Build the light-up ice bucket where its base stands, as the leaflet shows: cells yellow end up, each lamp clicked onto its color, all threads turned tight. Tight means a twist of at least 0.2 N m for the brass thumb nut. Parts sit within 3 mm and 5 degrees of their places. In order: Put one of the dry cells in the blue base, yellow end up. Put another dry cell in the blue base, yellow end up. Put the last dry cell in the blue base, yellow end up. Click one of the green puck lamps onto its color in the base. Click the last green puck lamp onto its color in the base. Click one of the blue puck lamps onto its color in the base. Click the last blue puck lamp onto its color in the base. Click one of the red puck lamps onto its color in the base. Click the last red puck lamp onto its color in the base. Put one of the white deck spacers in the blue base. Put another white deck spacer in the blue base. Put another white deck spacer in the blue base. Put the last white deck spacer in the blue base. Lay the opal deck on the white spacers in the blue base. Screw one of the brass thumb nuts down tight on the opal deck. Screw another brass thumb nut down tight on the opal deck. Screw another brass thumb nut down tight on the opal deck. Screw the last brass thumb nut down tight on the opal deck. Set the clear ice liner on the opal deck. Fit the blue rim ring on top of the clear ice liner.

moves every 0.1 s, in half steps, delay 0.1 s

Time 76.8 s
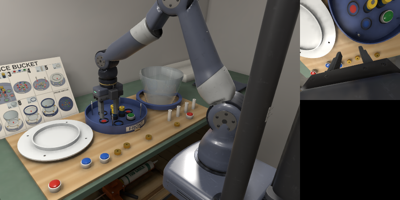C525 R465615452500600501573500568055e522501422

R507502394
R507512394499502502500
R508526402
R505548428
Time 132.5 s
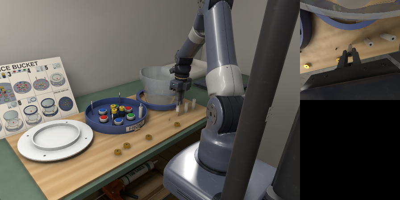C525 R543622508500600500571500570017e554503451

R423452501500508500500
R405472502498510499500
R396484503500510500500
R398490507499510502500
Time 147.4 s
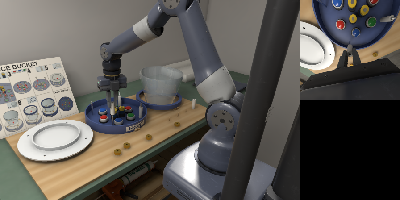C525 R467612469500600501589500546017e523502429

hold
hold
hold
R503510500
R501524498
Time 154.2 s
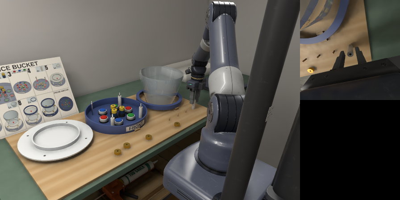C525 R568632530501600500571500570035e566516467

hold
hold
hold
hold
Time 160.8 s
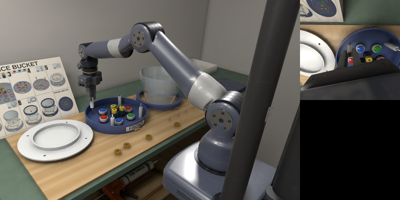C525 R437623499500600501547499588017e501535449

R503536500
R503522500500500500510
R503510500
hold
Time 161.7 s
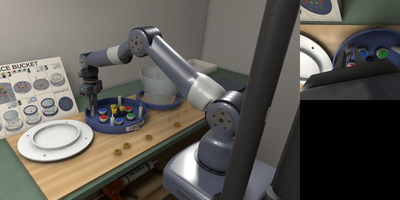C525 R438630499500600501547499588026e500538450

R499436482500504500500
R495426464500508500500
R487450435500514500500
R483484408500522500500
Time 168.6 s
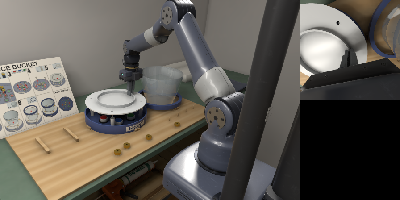C525 R483617513498600498572503569004e526516455

R501508498
R501506498
R501506498
R501506498
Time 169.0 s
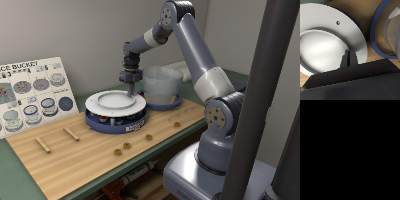C525 R483620513498600498572503569004e526516455

R501508498
R501508498
R501508498
R501506498
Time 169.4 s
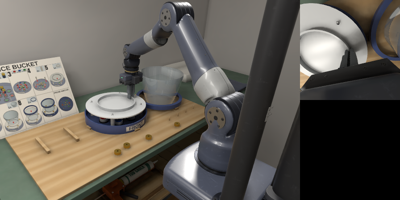C525 R483623513498600498572503569004e525518456

R501506498
R501504498
hold
hold
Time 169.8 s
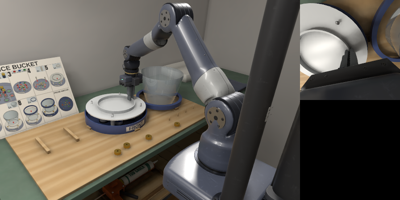C525 R483624513498600498572503569004e525518456

R501492498500500503500
R500482497502500501500
R500470497503498502500
R500466497503498502500
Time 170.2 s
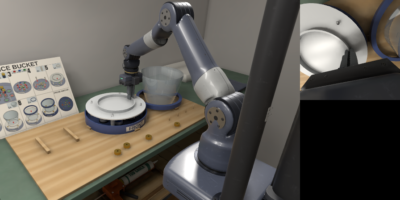C525 R483622513498600499572502570004e525517456

R501470496502498501500
R500478497502498501500
R501486498
hold
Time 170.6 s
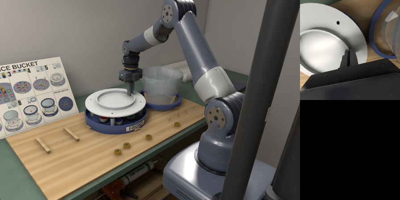C525 R482617513498600503571499570004e526514453

hold
hold
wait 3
R501498498496500502500
R503500500492502501500
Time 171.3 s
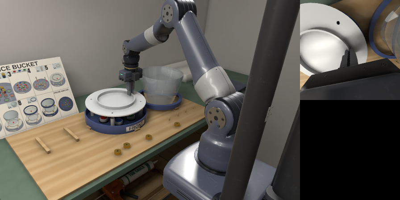C525 R482617513498600501571500571005e526514453

R504500501490502503500
hold
R501500498
R500504497
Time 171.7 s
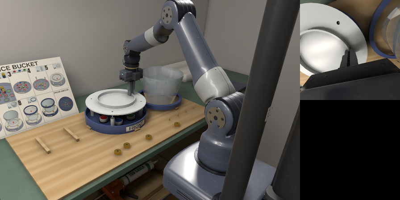C525 R483618513498600498572503570005e526515454

R501508498
R501508498
R501506498
R501506498
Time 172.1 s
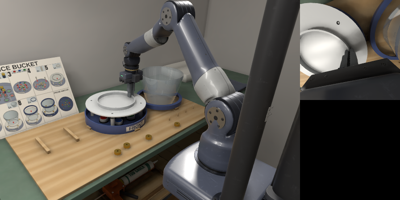C525 R483620513498600498572503570005e526516455

R501506498
R501508498
R501508498
R501508498
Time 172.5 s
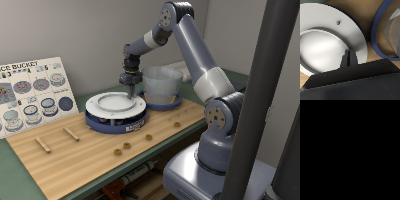C525 R483622513498600498572503570005e525517456

R501508498497500500500
R501504498
R502502497
hold
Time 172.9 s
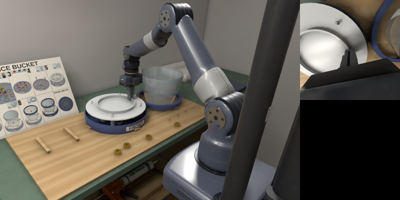C525 R483624513498600498571503570005e525518456

hold
R501492498499500502500
R500482497500500503500
R500470497503498502500
R501466496503498502500
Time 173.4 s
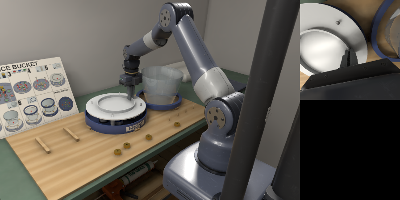C525 R483623513498600498571502570005e525517456

R501470496
R501478498500498503500
R501486498
hold
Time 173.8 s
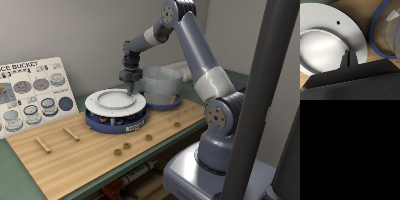C525 R483617513498600501571501571005e526514453

hold
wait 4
R501498498497502500500
R502500501493502499500
R502500501493502499500
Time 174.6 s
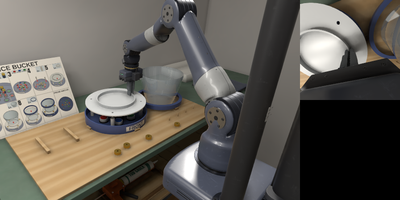C525 R483617513498600501571501571005e526514453

R503498500
R502498497
R501504498
R501508498
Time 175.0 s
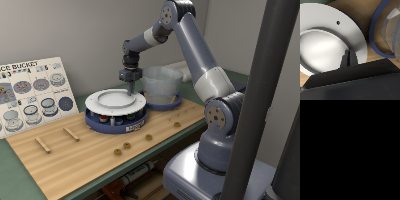C525 R483618513499600498572502570005e526516454

R501508498
R501506498498500503500
R501506498
R501506498
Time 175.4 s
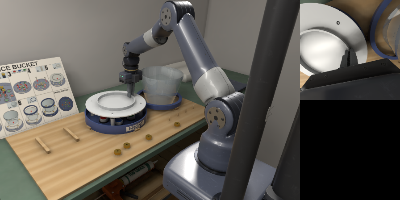C525 R483620513499600498572502570005e526517455

R501508498
R501508498
R501508498
R501508498
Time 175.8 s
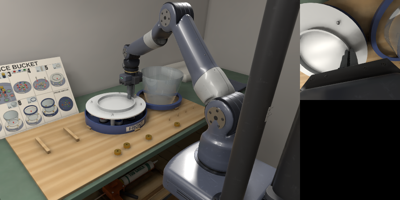C525 R483623513499600498572502570005e525518456

R501506498
hold
hold
R501500498500500500511
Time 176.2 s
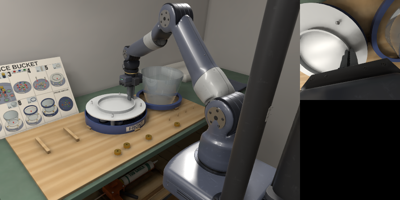C525 R483624513499600498572502570005e525518456

R501498498
hold
R503494500
R501484498
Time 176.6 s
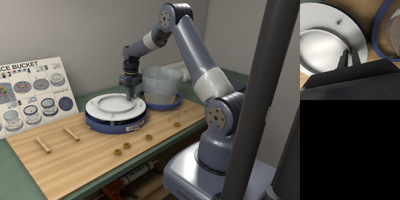C525 R483624513499600498572502570016e525518456

R503472492
R514464473
R522464449500500500529
R532476426501500498500
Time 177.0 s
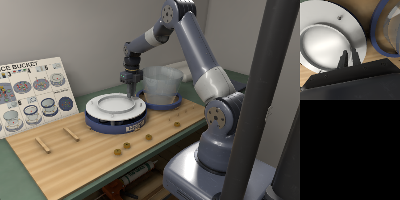C525 R484618510499600498572502570016e527514453

R537492413
R538500408
R539504407500500500500
R539504407
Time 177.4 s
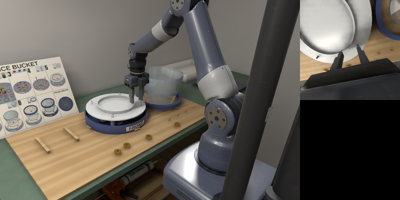C525 R492616491499600499572501570045e532504442

R538504408501500498500
R539506407
R541510408
R538524415
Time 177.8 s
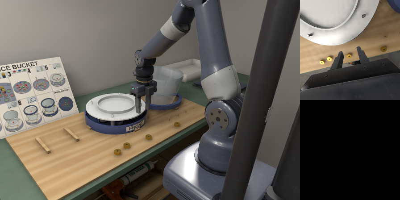C525 R500618470500600500571500570045e538496430

R533540425
R523554447500500500500
R512560471
R505548486
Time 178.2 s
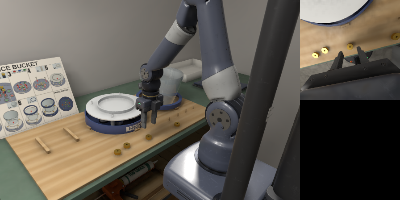C525 R506628456500600500571500570045e538495426

R502528497
R503512500
hold
hold
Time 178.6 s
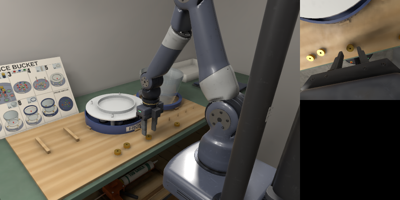C525 R506633455500600500571500570045e533498430

hold
R500500500
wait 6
R500500500
hold
hold
R502516501500498500500
R503532502
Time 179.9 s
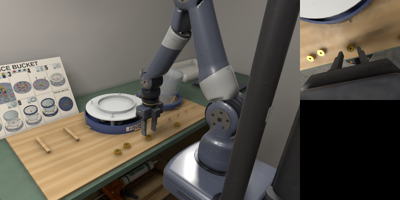C525 R506634455500600500571500570045e533498430

R503534502
R502528501
R501516498
hold
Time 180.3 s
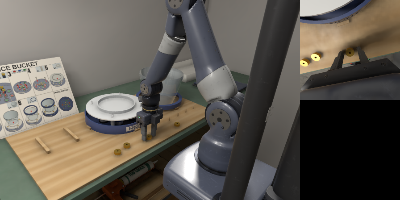C525 R506641455500600500571500571045e528502435

hold
R502498501501500498460
R502498501501500498460
R501500498500500500460
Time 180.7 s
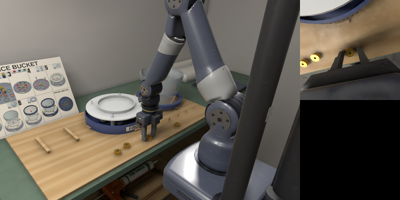C525 R506641455500600500571499571039e528502435

R501500498499500502465
hold
R502498501500500500500
hold
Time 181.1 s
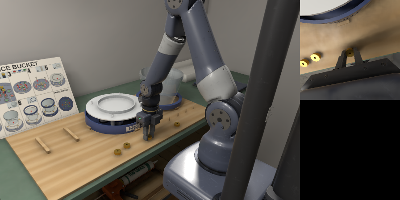C525 R506641455500600500571500571024e528502435

hold
R501486498
R498468499500498500500
R488442503500492500500
R474428510500484500500
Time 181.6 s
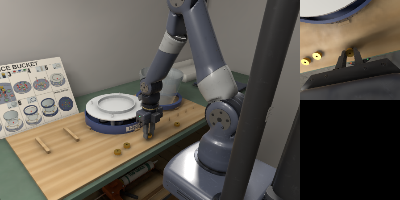C525 R506636455500600500570500572024e532498430

R459440514500474500500
R448458518500468500500
R444470520500466500500
R442476519500464500500
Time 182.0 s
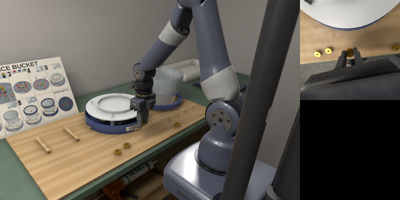C525 R496624459500600500554499584024e533496426

R444478517500466500500
R444476520499466502500
R444476520499466502500
R442476519502464501500
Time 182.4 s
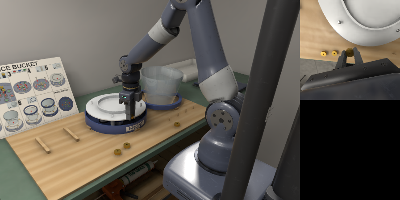C525 R485620462501600500533500594024e530498427

R445478518502466501500
R448480518500466500500
R452492516500470500500
R459506514499476502500
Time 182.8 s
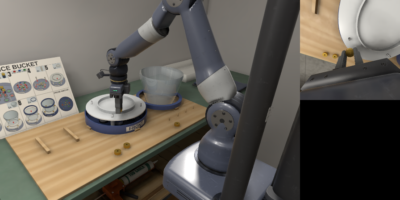C525 R471615467501600501503499600024e523502429

R475516509499486502500
R493520502502494501500
R502512501
R503502500
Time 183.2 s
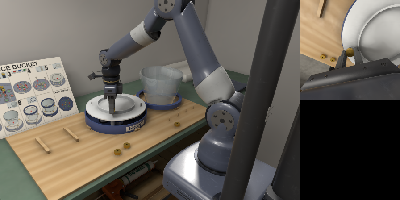C525 R466618468500600500494500600024e520505431

hold
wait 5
R503498502
R503502502
R504506501
